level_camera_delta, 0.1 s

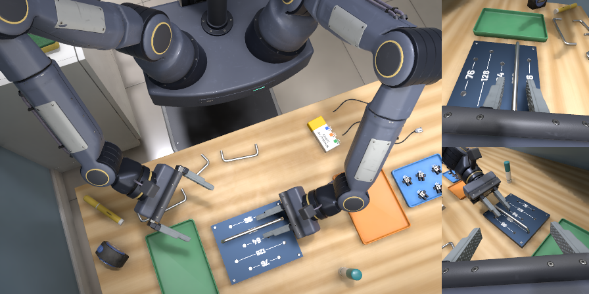R -51 794 80, 78 51 -35, -41 0 -91, 110. L 112 909 57, -78 56 -29, -35 -1 94, 34. Camera 1662, 0 96 27, 100 0 0

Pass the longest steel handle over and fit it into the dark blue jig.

R500500500 L506489502499500500503
